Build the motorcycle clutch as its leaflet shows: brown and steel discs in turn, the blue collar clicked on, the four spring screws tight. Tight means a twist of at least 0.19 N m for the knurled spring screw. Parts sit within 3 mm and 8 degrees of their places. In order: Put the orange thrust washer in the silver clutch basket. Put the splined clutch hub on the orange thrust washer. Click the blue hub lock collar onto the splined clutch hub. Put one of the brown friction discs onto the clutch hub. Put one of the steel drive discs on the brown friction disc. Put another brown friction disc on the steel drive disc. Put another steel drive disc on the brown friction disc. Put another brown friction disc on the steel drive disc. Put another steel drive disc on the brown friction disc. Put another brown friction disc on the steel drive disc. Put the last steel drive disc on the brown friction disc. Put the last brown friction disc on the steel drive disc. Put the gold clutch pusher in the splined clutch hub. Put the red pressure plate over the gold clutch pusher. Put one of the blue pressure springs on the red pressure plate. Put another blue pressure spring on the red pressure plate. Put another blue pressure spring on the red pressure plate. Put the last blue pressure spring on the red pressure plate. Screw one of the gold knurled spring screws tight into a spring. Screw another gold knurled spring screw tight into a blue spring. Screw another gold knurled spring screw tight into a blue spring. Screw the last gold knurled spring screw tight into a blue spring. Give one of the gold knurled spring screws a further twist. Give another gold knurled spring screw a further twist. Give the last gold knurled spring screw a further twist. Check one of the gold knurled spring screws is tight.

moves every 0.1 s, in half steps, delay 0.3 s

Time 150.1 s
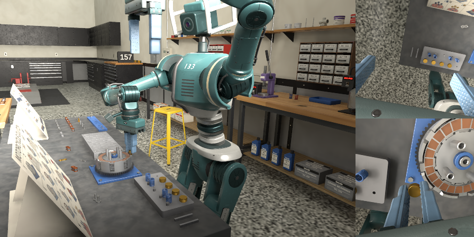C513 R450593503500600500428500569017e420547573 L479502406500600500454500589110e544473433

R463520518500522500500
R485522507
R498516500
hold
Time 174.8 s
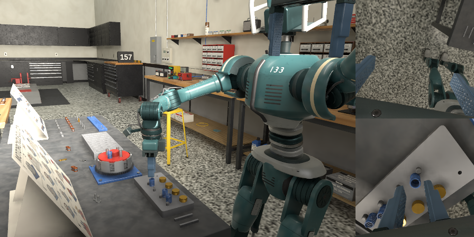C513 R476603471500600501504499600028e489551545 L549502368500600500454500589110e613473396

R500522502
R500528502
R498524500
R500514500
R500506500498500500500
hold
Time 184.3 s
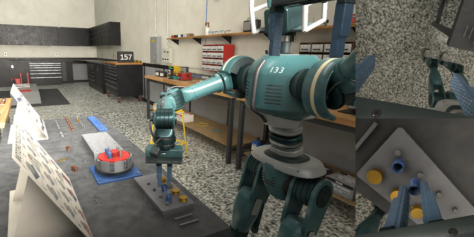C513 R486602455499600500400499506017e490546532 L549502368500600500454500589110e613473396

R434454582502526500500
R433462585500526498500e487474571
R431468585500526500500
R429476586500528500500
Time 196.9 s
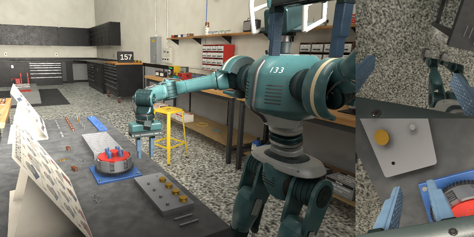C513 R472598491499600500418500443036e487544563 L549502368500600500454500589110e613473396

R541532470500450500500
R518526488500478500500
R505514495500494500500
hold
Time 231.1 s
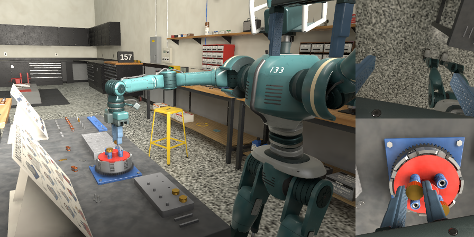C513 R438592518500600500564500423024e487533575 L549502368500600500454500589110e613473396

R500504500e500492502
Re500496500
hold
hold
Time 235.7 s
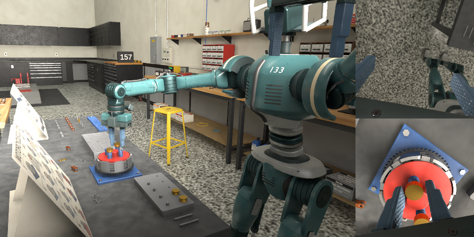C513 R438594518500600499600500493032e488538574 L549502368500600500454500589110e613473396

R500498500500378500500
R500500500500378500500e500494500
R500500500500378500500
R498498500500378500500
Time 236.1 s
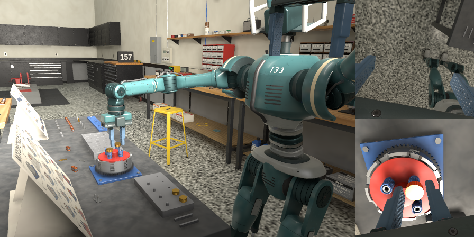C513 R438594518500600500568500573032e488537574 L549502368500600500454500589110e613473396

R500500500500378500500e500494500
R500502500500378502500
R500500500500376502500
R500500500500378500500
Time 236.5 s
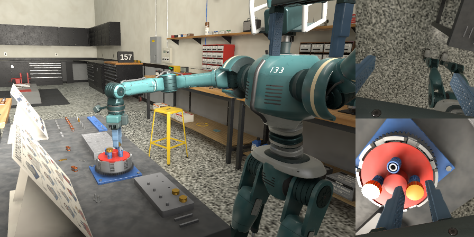C513 R438594518501600500486500599032e487536574 L549502368500600500454500589110e613473396

R500500500500378500500e498490498
R500500500500378500500
R500498500500378502500
R502500500500378500500
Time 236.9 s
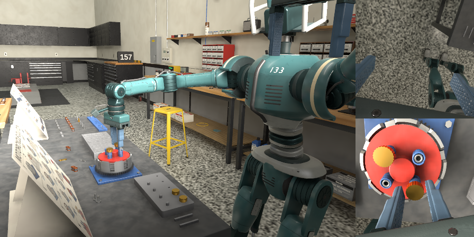C513 R438594518501600500414500550032e487535574 L549502368500600500454500589110e613473396

R500500500502378500500
R500502500500378500500e500492502
R500502500500378500500
R500500502500378500500
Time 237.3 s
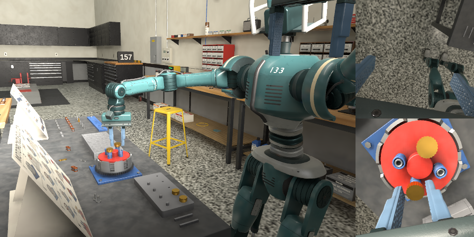C513 R438594518500600501407500464032e487535574 L549502369500600500454500589110e613473396

R500498500500376502500
R498500500500378500500
R500500500500378500500e500494502
R500500500500378500500
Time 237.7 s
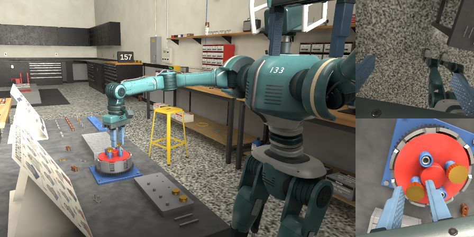C513 R438594518500600501470501404032e487534575 L549502368500600500454500589110e613473396

R500498500500386500500
R500502500500426500500
hold
hold
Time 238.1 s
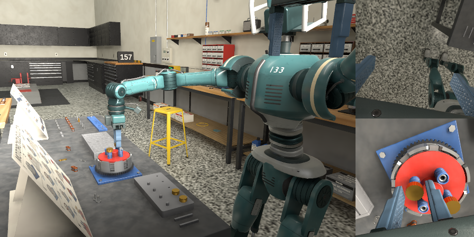C513 R438594518500600500554501416032e487533575 L549502368500600500454500589110e613473396

R500498500500500500500
hold
hold
R500500500500500500468
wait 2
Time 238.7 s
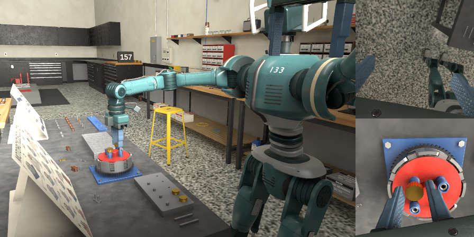C513 R438594518500600500564500423032e487534575 L549502368500600500454500589110e613473396

hold
R500500500500508500500
R500500500500550500500
R500500500500596500500e500498500
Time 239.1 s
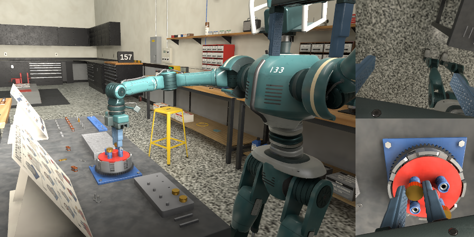C513 R438594518500600500564500423024e487534575 L549502368500600500454500589110e613473396

R500500500500618500500
R500500500500622500500
R500500500500622500500
R500500500500622500500e500496500
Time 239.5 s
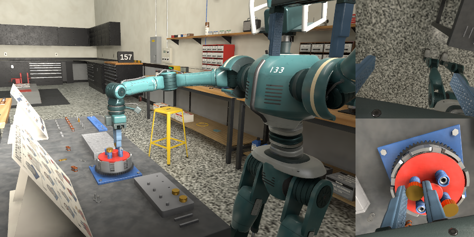C513 R438594518500600500523501403023e487534575 L549502368500600500454500589110e613473396

R500500500500622500500
R500500500500622500500
R500500500500622500500
R500500500500624500500
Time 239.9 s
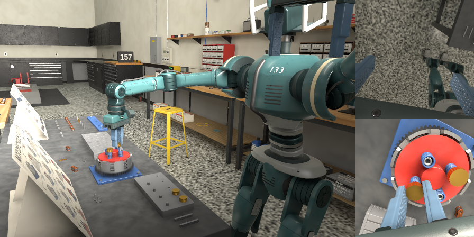C513 R438594518500600501430500428023e487534574 L549502368500600500454500589110e613473396

R500500500500624500500e500502498
R500500500500622500500
R500500500500622500500
R500500500500622500500e500500500
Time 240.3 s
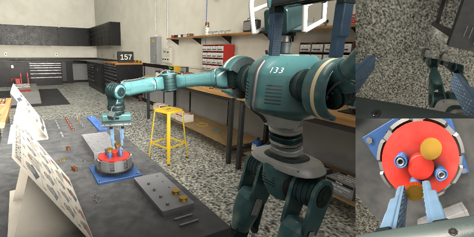C513 R438594518500600501400500499023e487535574 L548502368500600500454500589110e613473396

R502500500500622500500
R502500500500622500500
R502500500500622500500e500500502
R502500500500622500500
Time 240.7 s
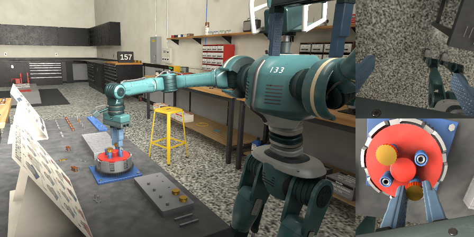C513 R438594518500600501437500577023e487535574 L548502368500600500454500589110e613473396

R502500500500622500500
R502500500500622498500
R502500498500622500500e502504502
R502500498500624500500
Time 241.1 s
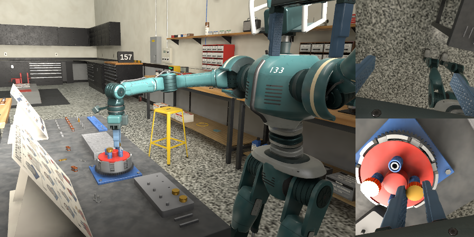C513 R438594518500600500532500595023e487536574 L548502368500600500454500589110e613473396

R502500500498622500500
R502500500498622500500e498498502
R500500498500622498500
R500500498500614498500
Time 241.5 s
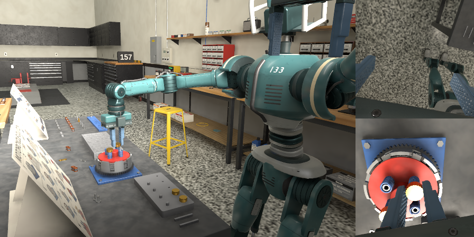C513 R438594518500600500590500544023e488537575 L548502369500600500454500589110e613473396

R502500498500574500500
hold
hold
R500500500498500500500
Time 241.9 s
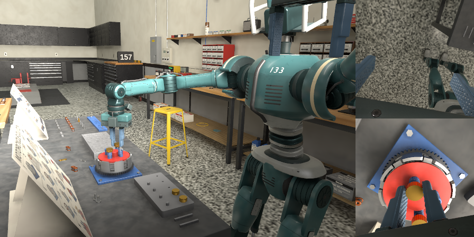C513 R438594518500600500593500463023e488538574 L549502369500600500454500589110e613473396

hold
hold
R500500498500500500515
R500500498500500500508
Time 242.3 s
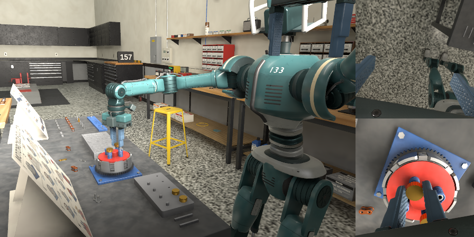C513 R438594518500600500591500459023e488538575 L549502368500600500454500589110e613473396

hold
hold
R500500502500492500500
R500500500500450500500
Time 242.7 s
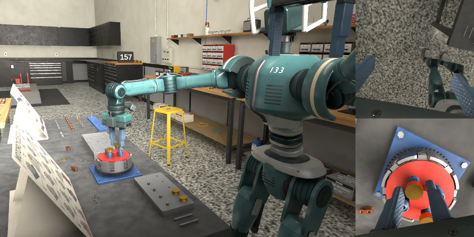C513 R438594518500600500591500458031e488538574 L549502368500600500454500589110e613473396

R500500500500404500500
R500500500500382500500e500492502
R500502500500378500500
R500500500500376500500
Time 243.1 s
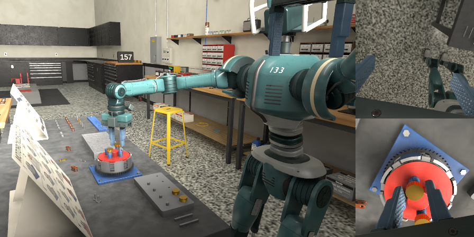C513 R438594518500600500600500492031e488538574 L549502368500600500454500589110e613473396

R500500500500378500500
R500498500500378500500e500492502
R500500500500376500500
R500500500500378500500
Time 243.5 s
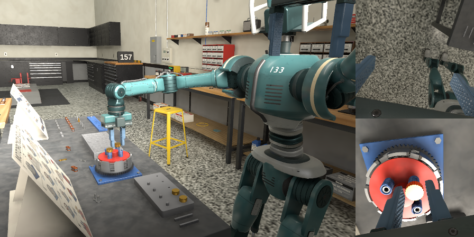C513 R438594518500600500568500573031e488537574 L549502368500600500454500589110e613473396

R500500500500378500500
R500500500500378500500e500494500
R500500500500378500500
R500500500500378502500
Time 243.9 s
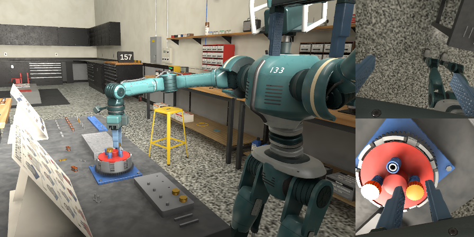C513 R438594518501600500485500599031e487536574 L549502368500600500454500589110e613473396

R500500500500378502500
R500500500500378500500e500492502
R500500500500378500500
R498500500500378500500
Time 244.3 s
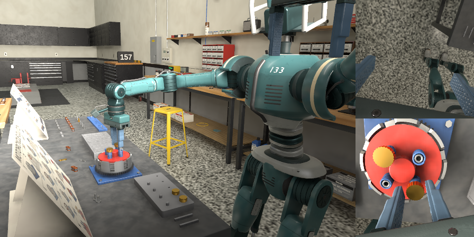C513 R438594518500600501413500550031e487536574 L549502368500600500454500589110e613473396

R500500500500378500500
R500500500500378500500e500494502
R500500500500378502500
R500500500500378502500
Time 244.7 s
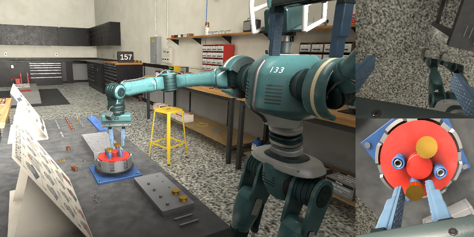C513 R438594518500600500407500464031e487535574 L549502368500600500454500589110e613473396

R500500500500376500500
R500500500500376500500e500496502
R500500500500380500500
R500500500500378500500
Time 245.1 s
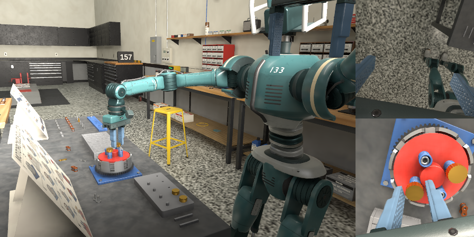C513 R438594518500600500482500402031e487534575 L549502368500600500454500589110e613473396

R500500500500386500500e500498500
R500500500500428500500
hold
R500500500500496500500
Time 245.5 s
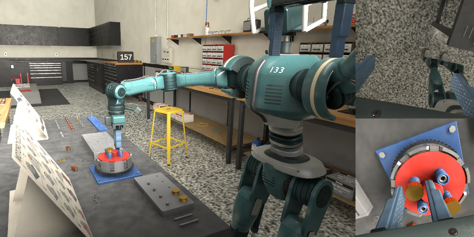C513 R438594518500600500555500416031e487534575 L549502368500600500454500589110e613473396

hold
hold
R500500500500500500469
hold
hold
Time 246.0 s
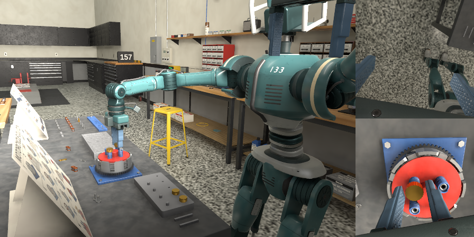C513 R438594518500600500564500423031e487534575 L549502368500600500454500589110e613473396

hold
R500500500500510500500
R500500500500550500500
R500500500500594500500
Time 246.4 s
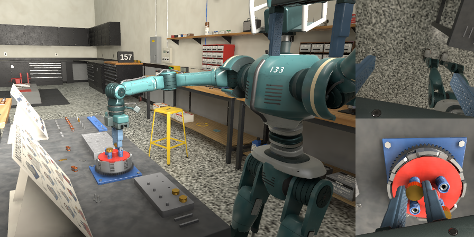C513 R438594518500600500564500423023e487534575 L549502368500600500454500589110e613473396

R500500500500616500500e500496502
R500500500500622500500
R500500500500624500500
R500500500500622500500
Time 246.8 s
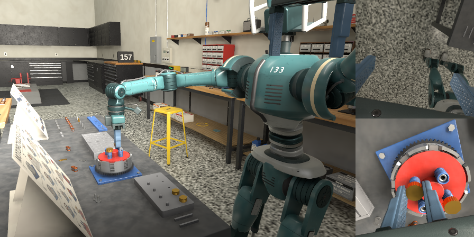C513 R438594518500600500513500401023e487534575 L549502368500600500454500589110e613473396

R500500500500624500500e500500498
R500500500500622500500
R500500500500622500500
R500500500500624500500
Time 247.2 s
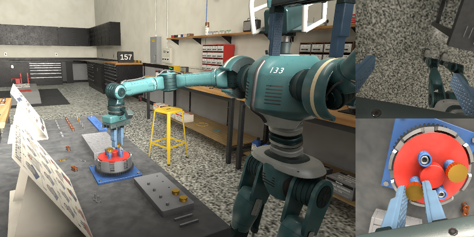C513 R438594518500600501430500428023e487534574 L548502369500600500454500589110e613473396

R500500500500624500500e500502498
R500500500500622500500
R502500500500622500500
R502500500500622500500e500502500
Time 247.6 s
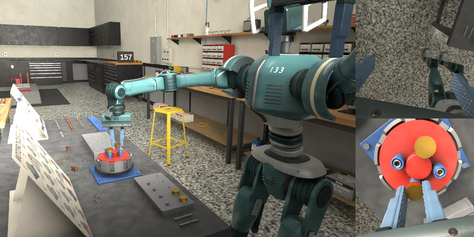C513 R438594518500600501402500521023e487535574 L549502368500600500454500589110e613473396

R502500500500622498500
R500500500498622498500
R500500500500624500500e500500500
R500500500500622500500
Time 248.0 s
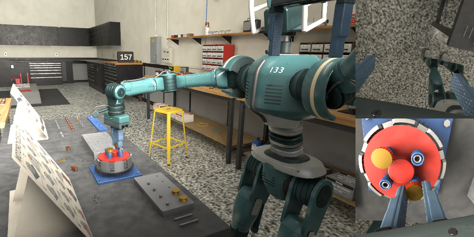C513 R438594518500600501445500584023e487536574 L548502368500600500454500589110e613473396

R500500500498622500500
R500500498500624500500e500500500
R500500498500624500500
R502500500498622500500
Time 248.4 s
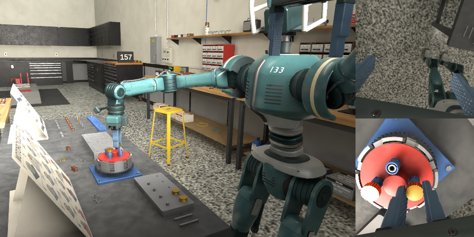C513 R438594518500600500542500591023e488536574 L548502368500600500454500589110e613473396

R500500500498622500500
R500500500500622500500
R500500500500624500500e500500500
R500500500500614500500
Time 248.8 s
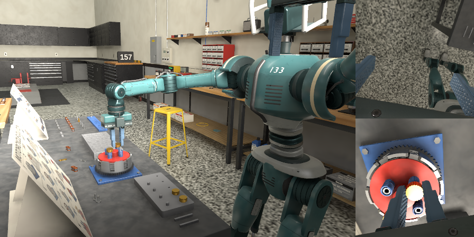C513 R438594518500600500597500523023e488537575 L548502369500600500454500589110e613473396

R500500500500572500500
R502500500500528500500
hold
hold
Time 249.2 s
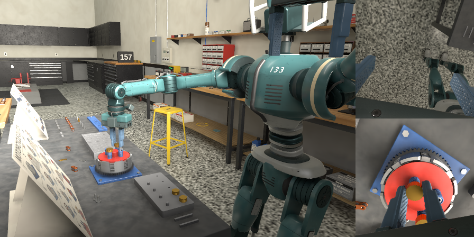C513 R438594518500600500592500460023e488538575 L549502369500600500454500589110e613473396

R500500500500500500514
R500500500500500500508
R500500500
hold
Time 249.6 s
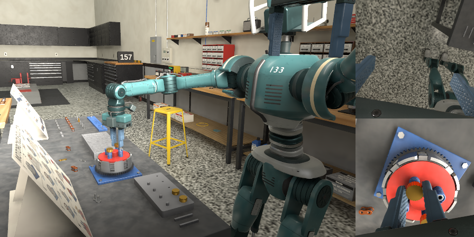C513 R438594518500600500591500458033e488538575 L549502368500600500454500589110e613473396

R500500500500492500500
R500500500500456500500
R500500500500416500500
R500500500500396500500e498492498
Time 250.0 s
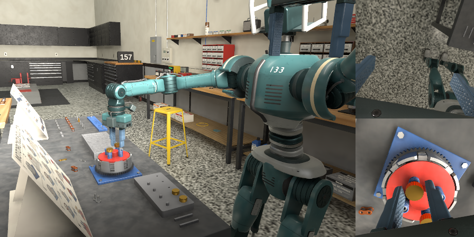C513 R438594518500600500593500464031e488538575 L549502368500600500454500589110e613473396

R500500500500392500500
R500498500500392500500
R500500500500390500500
R500500500500390500500
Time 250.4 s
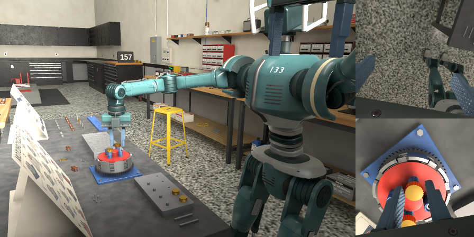C513 R438594518500600500593500537031e488537575 L549502368500600500454500589110e613473396

R500500500500392500500e498490498
R500500500500392500500
R498498500500392500500
R500500500500390500500
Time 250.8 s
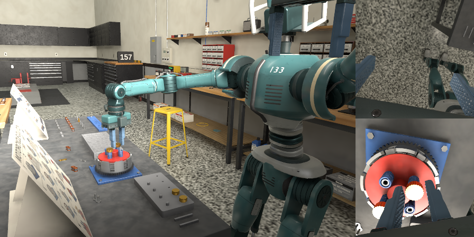C513 R438594518501600500538500592031e488536574 L549502368500600500454500589110e613473396

R500500498500398500500
R500500500500434500500
R500500500
hold
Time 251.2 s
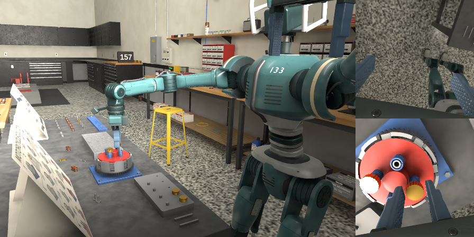C513 R438594518501600501466500594031e487536574 L549502368500600500454500589110e613473396

hold
R500500500500500500469
hold
hold
hold
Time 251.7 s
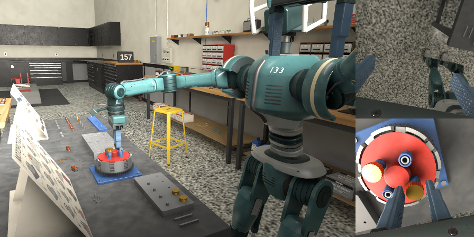C513 R438594518501600501461500592031e487536574 L549502368500600500454500589110e613473396

R500500500500524500500
R500500500500566500500e500496502
R500500500500598500500
R500500500500608500500
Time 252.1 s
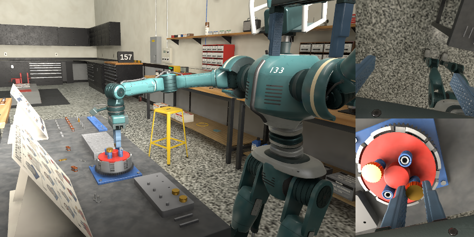C513 R438594518501600501463500593024e487536574 L549502368500600500454500589110e613473396

R500500500500610500500
R500500500500610500500e500502500
R500500500500608500500
R500500500500608500500
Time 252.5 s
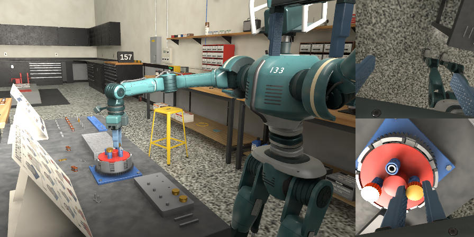C513 R438594518501600500541500591024e488537574 L549502368500600500454500589110e613473396

R500500500500608500500e500500502
R500500500500608500500
R500502500500610500500
R500502500500610500500
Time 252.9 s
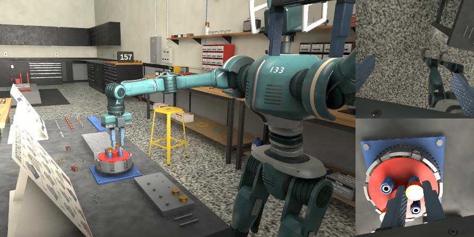C513 R438594518500600500594500535024e488537574 L549502368500600500454500589110e613473396

R500502500500586500500e500500500
R500500500500544500500
hold
hold
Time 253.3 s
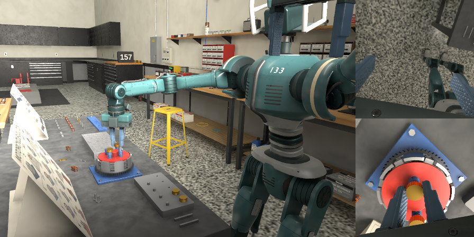C513 R438594518500600500595500468024e488538574 L549502368500600500454500589110e613473396

R500500500500500500514
R500500500500500500508
hold
hold
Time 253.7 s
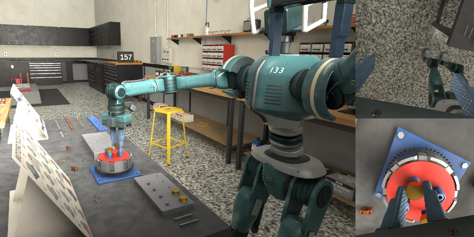C513 R438594518500600500591500458028e488537575 L549502368500600500454500589110e613473396

hold
hold
R500488500
R503474495500494500500
R520472479500470500500
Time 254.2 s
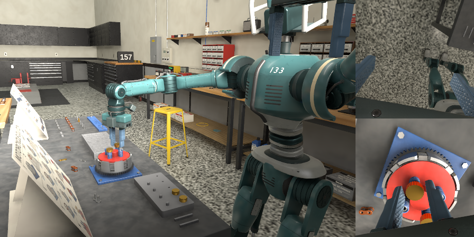C513 R438594518500600500591500458032e488537575 L549502368500600500454500589110e613473396

R540480458500442500504
R551492445500422500500
R555502443500410500500
R555508445500404500500e496498480
